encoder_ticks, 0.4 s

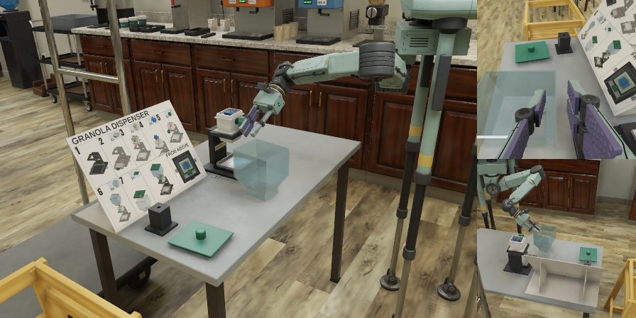R joints -83 110 95 129 129 93 -112, 673 293 200, 38 73 -57, 88 -47 -1, 28. Torso joints 615. Base. Camera 375 1539 686, 24 -88 -42, -97 -25 -4
1109,3303,3131,3519,3517,3108,772,28,615,0,0,2048

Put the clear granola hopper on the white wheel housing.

1114,3255,3199,3468,3593,3065,783,28,615,0,0,2048
